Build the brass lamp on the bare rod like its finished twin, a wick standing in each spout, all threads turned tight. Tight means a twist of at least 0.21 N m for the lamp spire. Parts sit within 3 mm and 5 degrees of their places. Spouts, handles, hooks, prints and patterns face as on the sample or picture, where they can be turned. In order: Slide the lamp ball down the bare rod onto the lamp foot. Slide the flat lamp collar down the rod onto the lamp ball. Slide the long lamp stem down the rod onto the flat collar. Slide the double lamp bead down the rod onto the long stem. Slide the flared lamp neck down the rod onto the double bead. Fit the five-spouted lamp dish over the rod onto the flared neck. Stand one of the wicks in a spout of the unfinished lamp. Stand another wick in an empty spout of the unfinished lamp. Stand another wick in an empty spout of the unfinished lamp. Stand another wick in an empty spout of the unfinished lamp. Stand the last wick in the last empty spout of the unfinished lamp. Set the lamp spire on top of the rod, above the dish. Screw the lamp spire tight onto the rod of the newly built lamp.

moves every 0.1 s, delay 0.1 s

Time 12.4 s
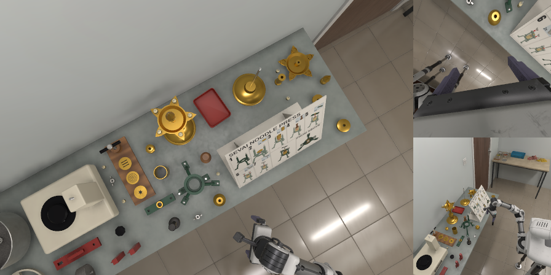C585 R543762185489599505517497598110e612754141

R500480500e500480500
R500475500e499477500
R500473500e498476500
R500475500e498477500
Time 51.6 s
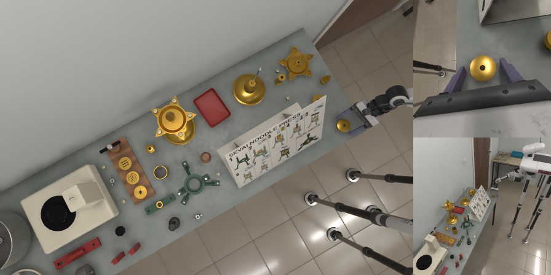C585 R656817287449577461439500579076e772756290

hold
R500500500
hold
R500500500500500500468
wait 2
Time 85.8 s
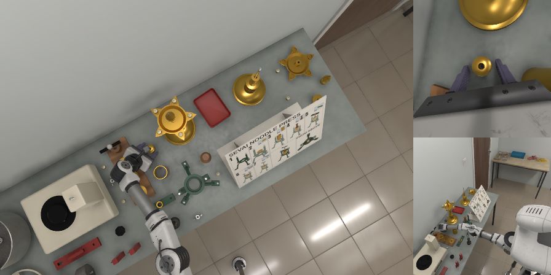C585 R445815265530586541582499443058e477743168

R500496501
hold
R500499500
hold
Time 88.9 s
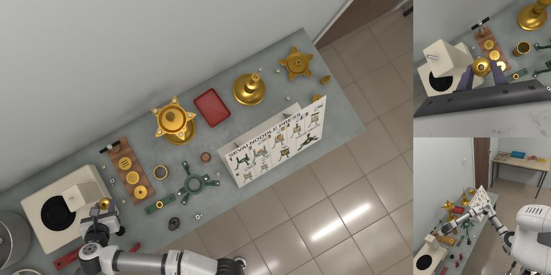C585 R418749211485584553596500528038e515696169

R480480471497488499500e491506503
R486486480498492499500
R491491487499495500500
R494495492500497500500
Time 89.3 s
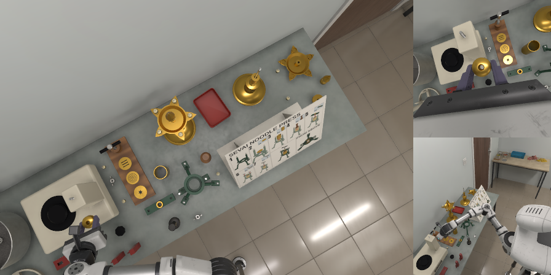C585 R410742200479586547591500542038e512697170

R497497496500498500500
hold
hold
hold
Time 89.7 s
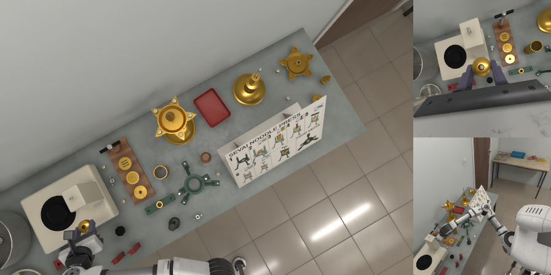C585 R408741199477586546590500545038e512697170

hold
B500498500
B500496500
B501493500
B501491500
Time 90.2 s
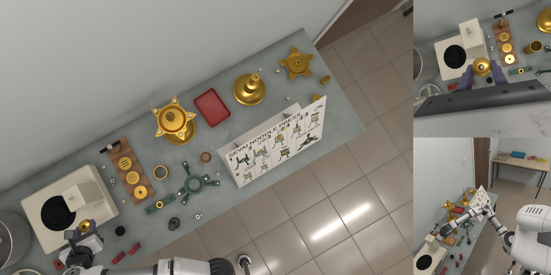C585 R409741199477586546590500544038e512697170

B501489500
B501488500
B501485500
R500500500 B501483500
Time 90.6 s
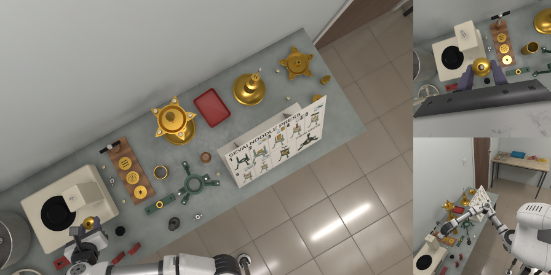C585 R413741202477586546590500544038e517697173

B501481500
B502479500
B502477500
B502475500
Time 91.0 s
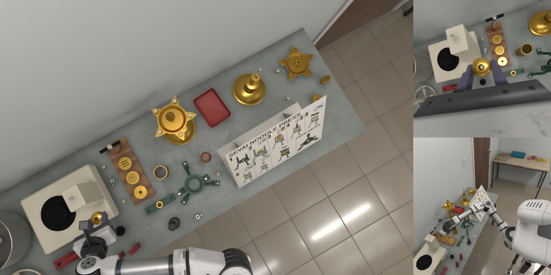C585 R420741206477586546590500544038e524697178

B502473500
B502471500
B502470500
B502468499
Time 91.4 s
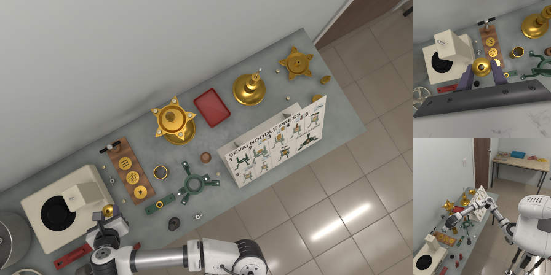C585 R430741212477586546590500544038e534697184

B503466499
B503464500
B503463500
B503462500
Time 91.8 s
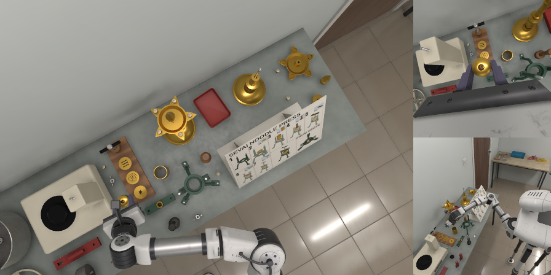C585 R442741220477586546590500544038e547697192

B503461500
B503459500
B503458500
B503457500
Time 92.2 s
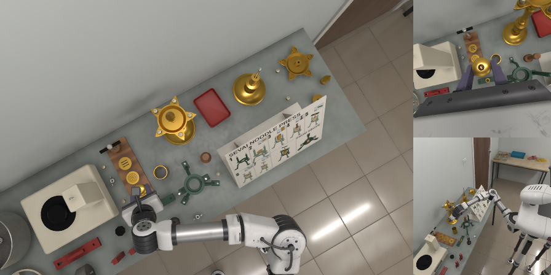C585 R454741228477586546590500544038e557697199

B504456500
B504455500
B504454499
B503454499
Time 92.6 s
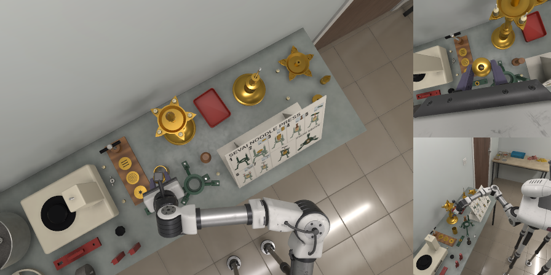C585 R470741238477586546590500544038e573697209

B503453500
B504452500
B504452500
B504452500
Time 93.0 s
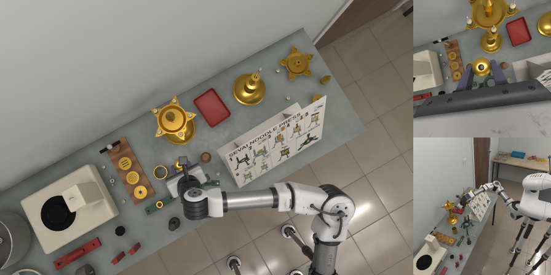C585 R486741249477586546590500544038e590697220

B503452500
B504451500
B504451500
B504451500
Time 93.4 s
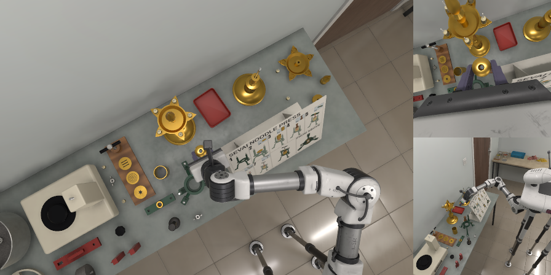C585 R503741260477586546590500544038e607697230

B503452499
B503452499
B504452500
B504452500
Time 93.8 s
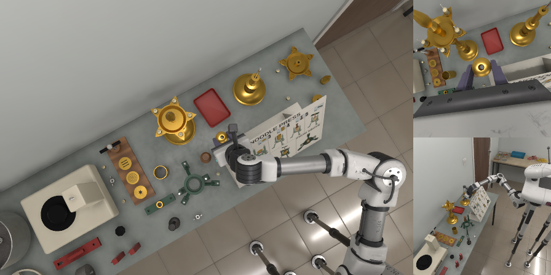C585 R521741271478586546590500544038e624697241

B504453500
B504454500
B504455500
B503456500
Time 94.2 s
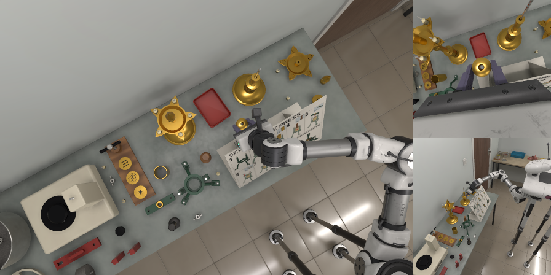C585 R537741282477586546590500544038e640697252

B503456500
B503457500
B503459499
B503460499
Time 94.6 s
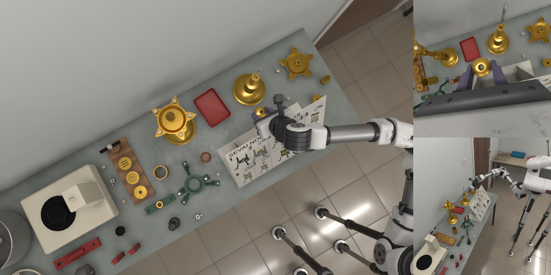C585 R555741293477586546590500544038e660697264

B503461500
B503462500
B503464500
B503466500
